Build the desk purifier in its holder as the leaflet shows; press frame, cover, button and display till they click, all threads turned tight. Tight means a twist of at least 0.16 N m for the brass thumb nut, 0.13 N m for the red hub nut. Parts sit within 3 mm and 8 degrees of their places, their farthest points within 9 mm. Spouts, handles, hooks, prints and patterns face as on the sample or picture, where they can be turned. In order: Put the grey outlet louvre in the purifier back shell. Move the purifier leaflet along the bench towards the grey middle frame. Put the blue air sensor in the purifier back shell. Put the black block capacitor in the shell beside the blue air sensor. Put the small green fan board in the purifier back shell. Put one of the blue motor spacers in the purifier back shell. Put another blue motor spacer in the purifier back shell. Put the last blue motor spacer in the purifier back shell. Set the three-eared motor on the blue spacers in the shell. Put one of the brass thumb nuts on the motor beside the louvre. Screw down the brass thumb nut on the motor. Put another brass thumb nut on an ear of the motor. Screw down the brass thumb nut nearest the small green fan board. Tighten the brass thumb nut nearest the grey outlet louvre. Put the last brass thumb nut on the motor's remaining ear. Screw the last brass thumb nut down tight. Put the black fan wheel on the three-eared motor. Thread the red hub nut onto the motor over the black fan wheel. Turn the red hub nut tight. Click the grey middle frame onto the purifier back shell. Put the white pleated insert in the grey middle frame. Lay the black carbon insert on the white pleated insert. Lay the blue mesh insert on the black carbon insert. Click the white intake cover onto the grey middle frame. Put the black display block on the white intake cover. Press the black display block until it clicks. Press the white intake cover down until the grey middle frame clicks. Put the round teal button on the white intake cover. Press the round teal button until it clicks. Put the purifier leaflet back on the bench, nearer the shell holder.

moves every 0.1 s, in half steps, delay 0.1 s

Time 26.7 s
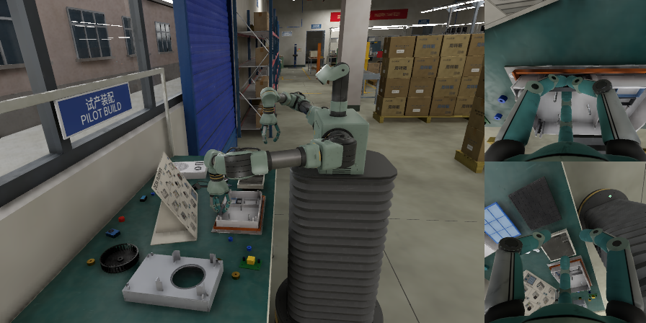C521 R532624650500600500552500415052t500466647i530517647m470517647e580582699 L470670543502600498463503593005t500510644i506498645m485494646e496592482

Lt500491495i484507489m519508489
Lt500497497i492503494m513505493
Lt500506501i505495500m502499499
Lt500511502i512491501m497495500
Lt500511503i512490502m496495501
Lt500509502i511492502m496495501
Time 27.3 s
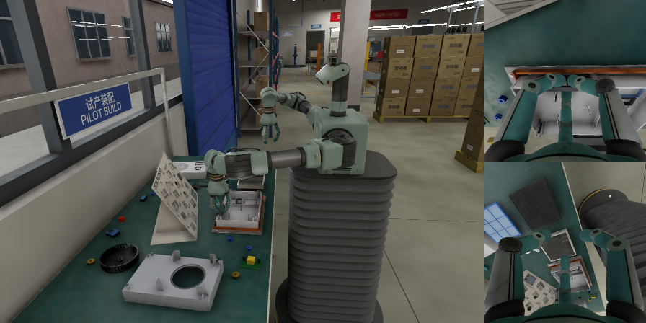C521 R532624650500600500552500415052t500466647i530517647m470517647e580582699 L470670543502600498463503593013t500515645i511495645m484493646e496592482

Lt500503501i504497501m498498501
Lt500499500m499500500
Li499501500
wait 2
L502478498
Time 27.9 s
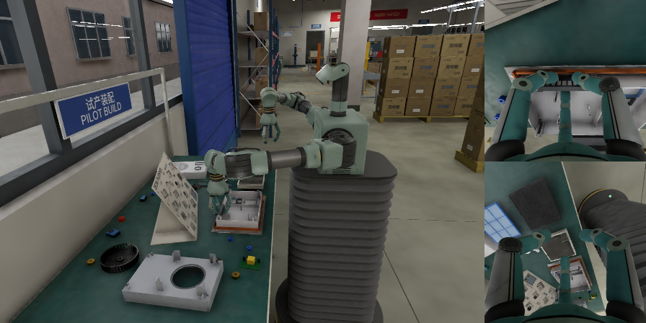C521 R532624650500600500552500415052t500466647i530517647m470517647e580582699 L470670543502600498463503593027t500521647i519489647m481489647e496592482

L501458496500498500500t500504500i503498500m497498500
L500438482500490500500t500513500i510494500m490494500
L495428462500478500500t500515500i513493500m487492500
L489424425500456500500m490494500
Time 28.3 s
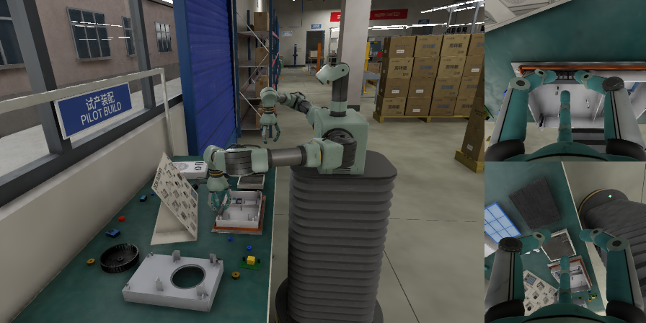C521 R532624650500600500552500415052t500466647i530517647m470517647e580582699 L469666543502600498462503592035t500526647i522487647m478488647e496589481

L481422394500438500500
L478422370500422500500
L476420360500416498500
L476418358498414498500
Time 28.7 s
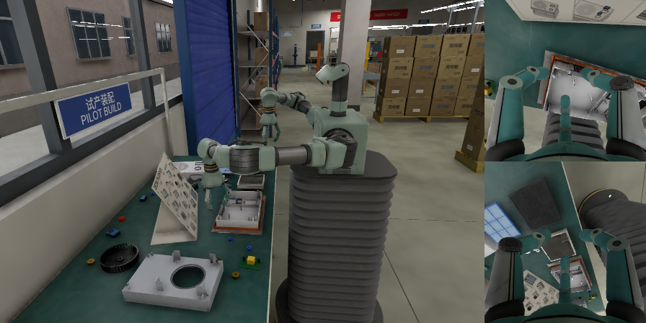C521 R532624650500600500552500415052t500466647i530517647m470517647e580582699 L467654529503600498436503577057t500537647i532482647m468482647e500582469

L474418358498414498500
L475418360498414498500
L475420360498414498500
L476418358500414498500
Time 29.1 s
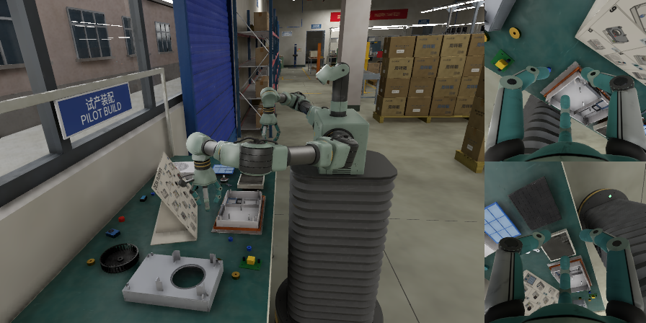C521 R532624650500600500552500415052t500466647i530517647m470517647e580582699 L462641506504600500408504538057t500537647i532482647m468482647e508576454

L476420358500414498500
L476418358500416498500
L474420358498416498500
L475418360498416498500
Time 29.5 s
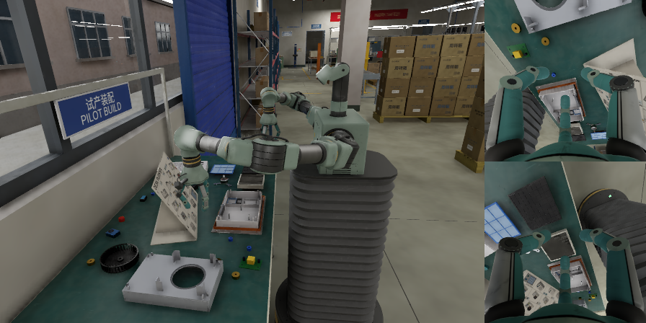C521 R532624650500600500552500415052t500466647i530517647m470517647e580582699 L457626480505600502401505484058t500537647i532482647m468482647e516571445

L476420360498414498500
L477420364500416498500
L478424370500420498500
L482436391500434498500
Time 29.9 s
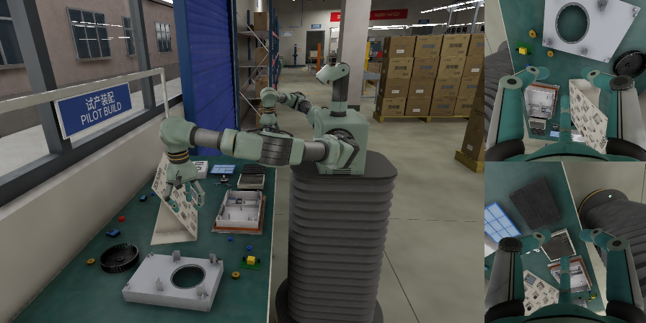C521 R532624650500600500552500415052t500466647i530517647m470517647e580582699 L453613457505600505420507440058t500537647i532482647m468482647e519566443

L488450417500450500500
L494470450498470500500
hold
hold
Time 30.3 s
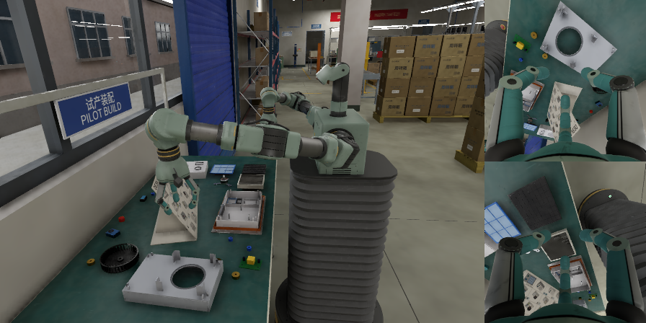C521 R532624650500600500552500415052t500466647i530517647m470517647e580582699 L450606444504600506440507421058t500537647i532482647m468482647e517562448

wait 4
L504498501
L504498503
hold
hold
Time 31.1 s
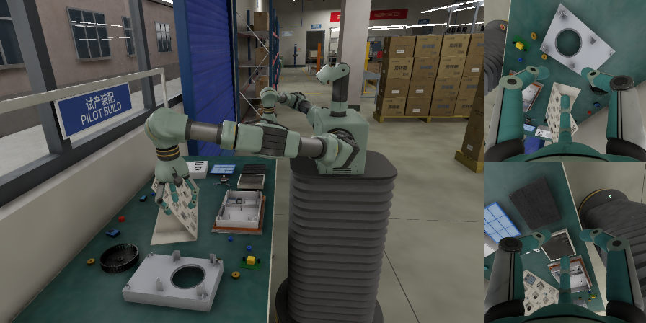C521 R532624650500600500552500415052t500466647i530517647m470517647e580582699 L450606444504600505440507420058t500537647i532482647m468482647e517561449

hold
hold
B499502494
B498506484
B497510471
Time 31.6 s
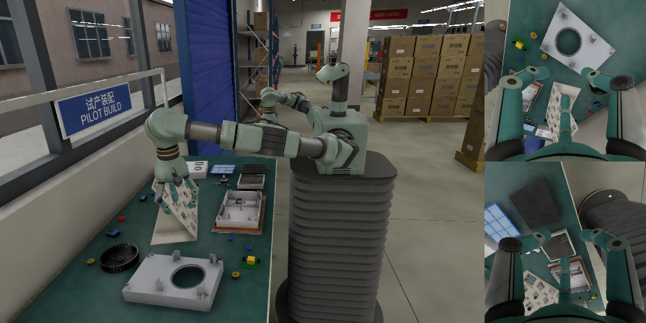C521 R533624650500600500552500415052t500466647i530517647m470517647e580582698 L450606444504600505440507420058t500537647i532482647m468482647e517561449

B496514460
B495518449
B494521440
B493524432
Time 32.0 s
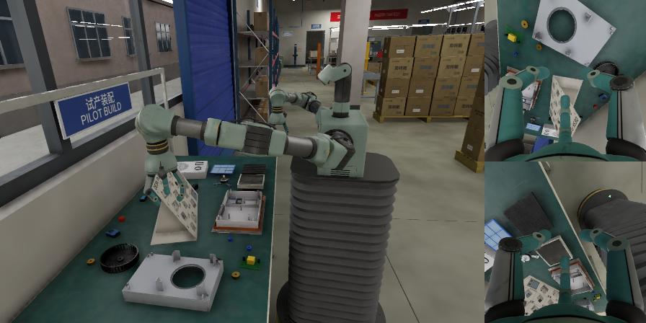C521 R546624651500600500541500409052t500466647i530517647m470517647e597582695 L438606458505600505430507429058t500537647i532482647m468482647e507561453

B492526426
B492528420
B492529417
B493529416
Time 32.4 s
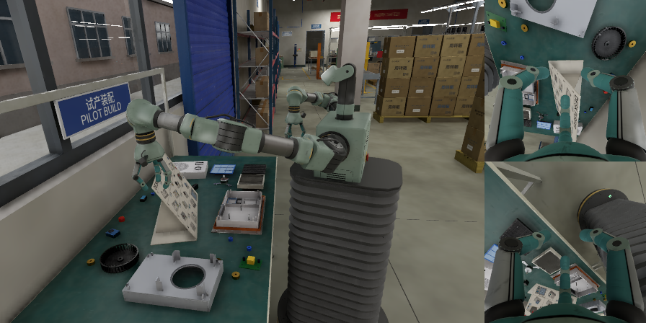C521 R570624650500600500520500402052t500466647i530517647m470517647e627582682 L423606484506600504417507445058t500537647i532482647m468482647e489561464

B493529418
B493528420
B492527424
B493524430
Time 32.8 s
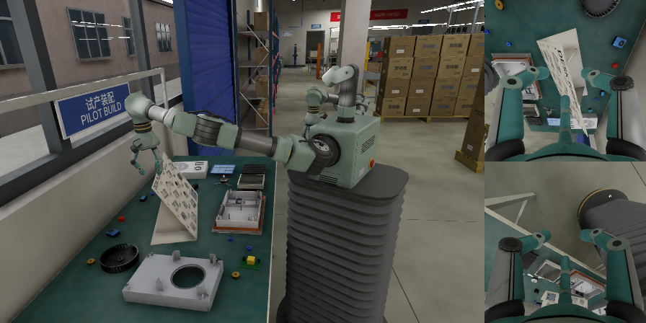C521 R593624643500600500497500400052t500466647i530517647m470517647e657582661 L412606515507600502406507466058t500537647i532482647m468482647e472562481

B494521439
B495518448
B495515458
B496511469
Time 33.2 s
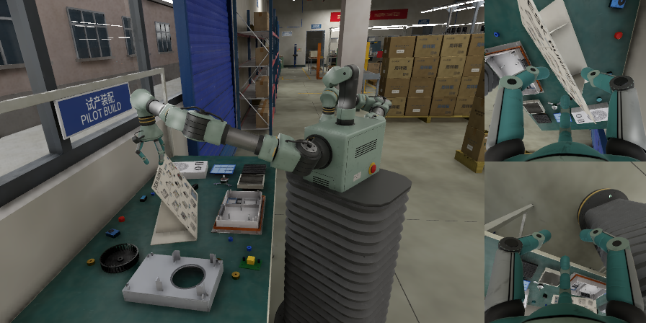C521 R609624634500600500481500402052t500466647i530517647m470517647e676582640 L409606539507600501402507482058t500537647i532482647m468482647e462561496

B498506481
hold
hold
hold
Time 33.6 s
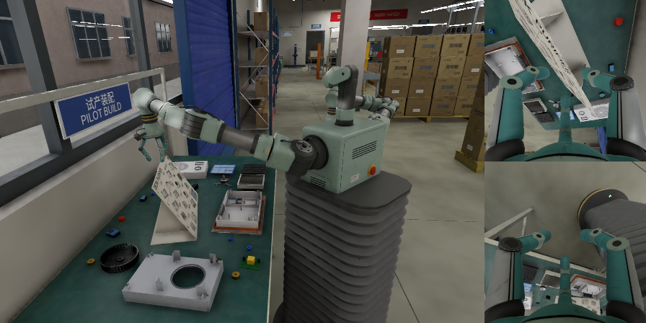C521 R613624631500600501476501403052t500466647i530517647m470517647e682582632 L409606545507600501401507487058t500537647i532482647m468482647e459562502

hold
hold
L503508500
L502516504
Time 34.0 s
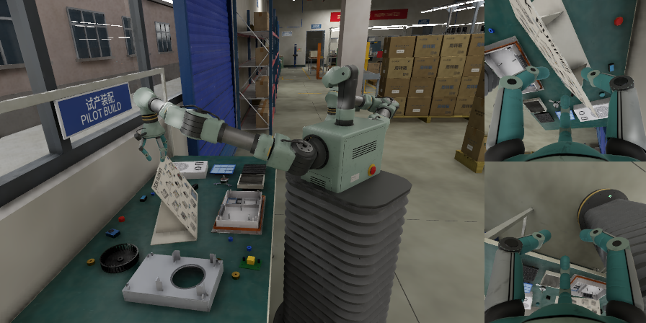C521 R614624631500600500476500403052t500466647i530517647m470517647e682582632 L409606545507600501401507486058t500537647i532482647m468482647e459561501

L502524507500502500500
L504522505
L503514502
hold
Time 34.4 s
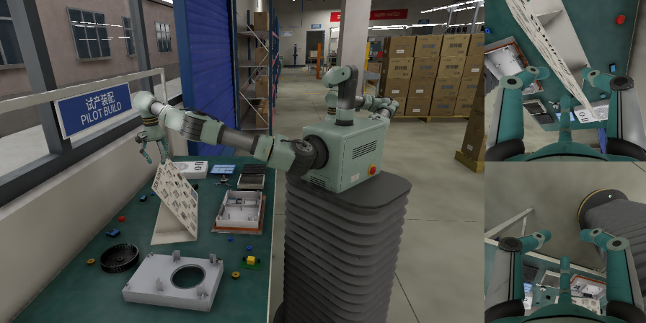C521 R613624631500600500476500403052t500466647i530517647m470517647e682582632 L409609547507600501401507487058t500537647i532482647m468482647e459563501

hold
hold
hold
L506512502t500498499i498501499m502501499
L509526504500498500500t500493498i491505498m509505498
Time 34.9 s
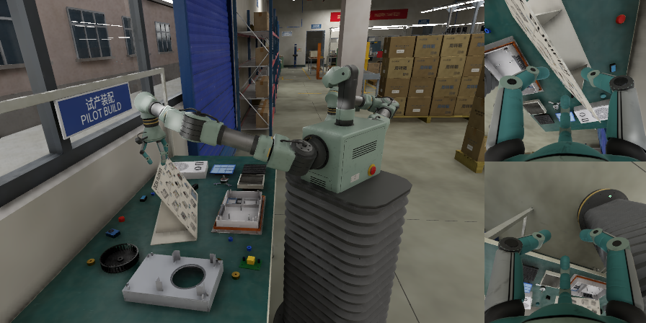C521 R614624631500600500476500403052t500466647i530517647m470517647e682582632 L409610547507600501401507487057t500537647i532482647m468482647e459564501

L512542504t500498500i498501500m502501500
L509548502t500493499i492504498m508505498
L507548500t500502501i501499501m499499501
L506544499t500501501m498499501
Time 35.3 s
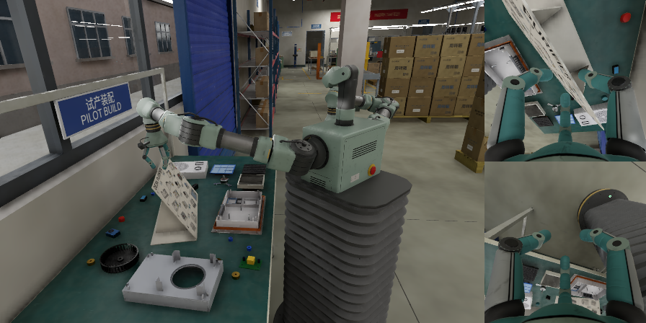C521 R613624631500600500476500403052t500466647i530517647m470517647e682582632 L411617548507600501401507486044t500531646i526485645m475486645e457567499

L504530498
hold
hold
L504498498t500495500i496502500m504502500
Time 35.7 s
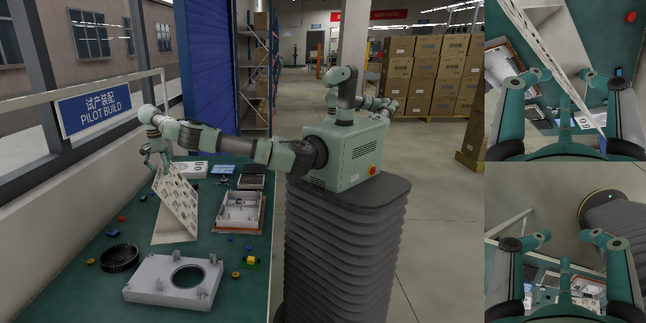C521 R613624631500600500476500403052t500466647i530517647m470517647e682582632 L411622548507600501401507486049t500533647i528484647m472484647e456570497

Lt500494500
Lt500494500i496502500m504502500
Lt500494500i496503500m504503500
Lt500494500i496503500m504503500
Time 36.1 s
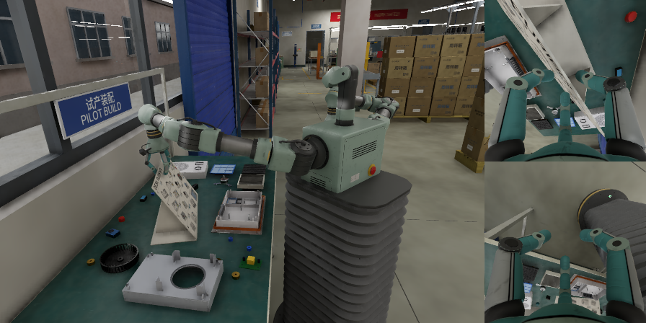C521 R613624631500600500476500403052t500466647i530517647m470517647e682582632 L411622548507600501401507486039t500527647i524486647m476486647e456571497

Lt500494500i496503500m504503500
Lt500494500i496502500m505502500
Lt500494500i495502500m505502500
Lt500494500i495502500m505502500
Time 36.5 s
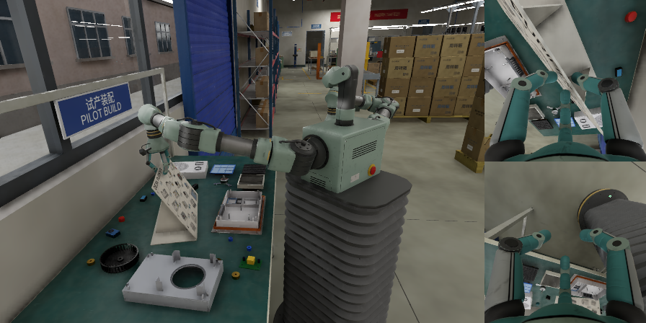C521 R613624631500600500476500403052t500466647i530517647m470517647e682582632 L411622548507600501401507486027t500519647i520489647m481489647e456571497

Lt500494500i495502500m505503500
Lt500494500i496503500m504503500
Lt500494500i496503500m505503500
Lt500494500i496503500m505503500
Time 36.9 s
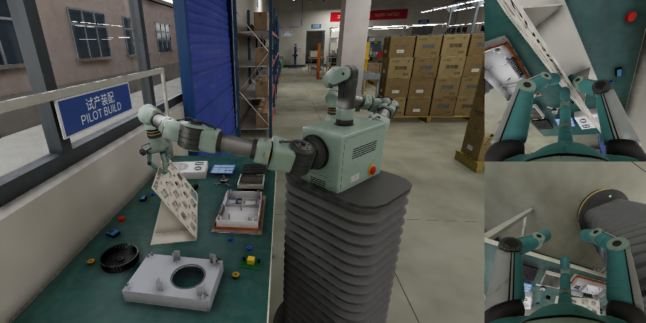C521 R613624631500600500476500403052t500466647i530517647m470517647e682582632 L411622548507600501401507486014t500512647i514492647m486492647e456571497

Lt500499499i495503500m505503500
Li495504499m506504499
Li494504499m506505499
Lt500499499i494504499m506505499
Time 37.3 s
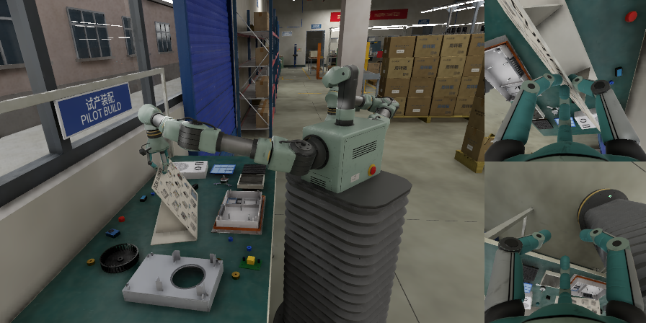C521 R614624631500600500476500403052t500466647i530517647m470517647e682582632 L411622548507600501401507486009t500513648i510493647m490493648e456570497

Li495504499m506505499
Lt500497499i498503499m503503498
Lt500491496i492506494m509507493
Lt500485492i485510489m516511488
Lt500482490i481512485m519513485
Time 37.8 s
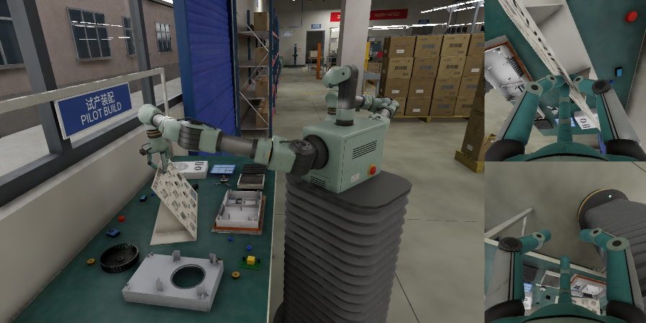C521 R614624631500600500476500403052t500466647i530517647m470517647e682582632 L411622548507600501401507486004t500513648i507495647m494494647e456570497

Li482512486
hold
Li483511488m518512487
hold
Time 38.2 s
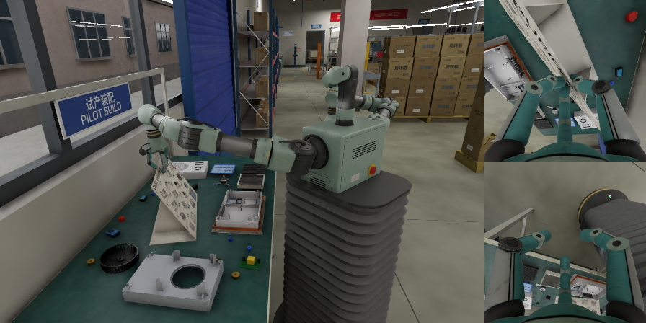C521 R613624631500600500476500403052t500466647i530517647m470517647e682582632 L411622548507600501401507486002t500513647i506495646m495495646e456570497

hold
L517492501500500500500
L532486502501500498500
L548478504
L554476506501500496500
